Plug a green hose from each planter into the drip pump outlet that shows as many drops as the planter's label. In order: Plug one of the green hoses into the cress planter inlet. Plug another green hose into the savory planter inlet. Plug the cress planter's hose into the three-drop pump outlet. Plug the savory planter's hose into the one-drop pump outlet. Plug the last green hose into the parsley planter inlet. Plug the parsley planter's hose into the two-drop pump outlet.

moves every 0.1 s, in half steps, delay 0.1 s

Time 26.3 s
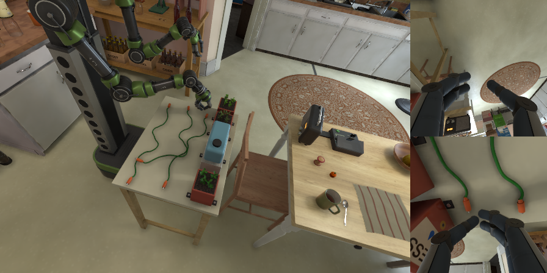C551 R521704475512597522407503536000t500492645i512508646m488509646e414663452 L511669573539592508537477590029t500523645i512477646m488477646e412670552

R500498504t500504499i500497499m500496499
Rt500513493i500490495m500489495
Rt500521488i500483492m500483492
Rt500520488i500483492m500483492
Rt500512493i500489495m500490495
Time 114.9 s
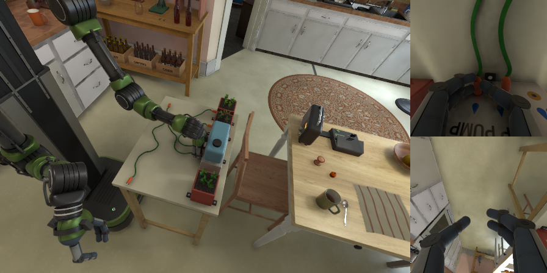C551 R439672281530592474513523596029t500477646i512522647m488522647e361670350 L517708393510598486537509593005t500510642i512488645m488487645e431655430

Lt500506503i500497501m500497501
Lt500510503i500494501m500494501
Lt500511503i500493501m500494501
Li500495501m500495501
Lt500502501m500498501
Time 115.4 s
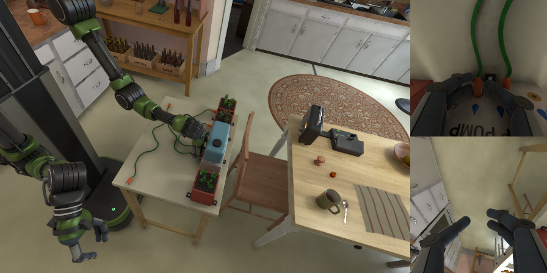C551 R439672281530592474513523596029t500477646i512522647m488522647e361670350 L516708393510599486537509593021t500520645i512482646m488482646e431654430

hold
L498496501t500499500i500501500
L495486503m500501500
L491472505
L476456507501506497500
L461444504501512495500
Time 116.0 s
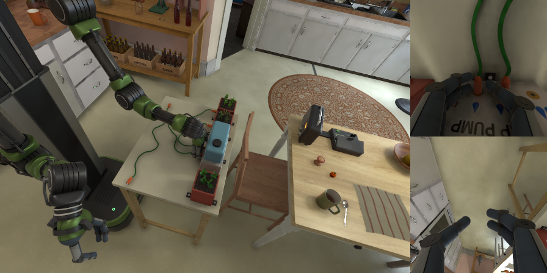C551 R439672281530592474513523596029t500477646i512522647m488522647e361670350 L516707393510599486537509593022t500520646i512481647m488481647e431654430

L439442498501524490500
L423446491503532485500t500503500i500496500m500496500
L413458485503538482500
L409468478502542480500
L412476475501544478500
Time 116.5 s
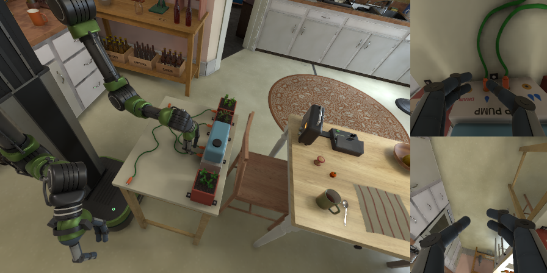C551 R439672281530592474513523596029t500477646i512522647m488522647e361670350 L505696392515598485551505586026t500522646i512479647m488479647e419661434

L415482473501544478500
L417486472501546478500
L420490473502546480500
L420492470503546482500
L422494469504548484500
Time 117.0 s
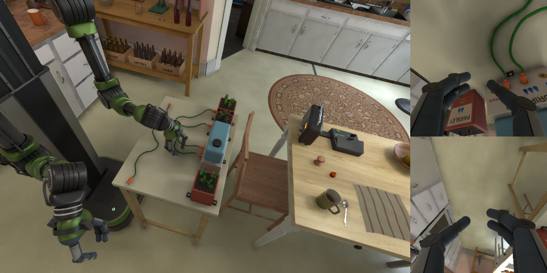C551 R439672281530592474513523596029t500477646i512522647m488522647e361670349 L487693386525595480577493564029t500523646i512478647m488477647e400668444

L424496468505548488500
L424498465507548492500
L426500464509548495500
L426500464510548497500
L428502463512548500500
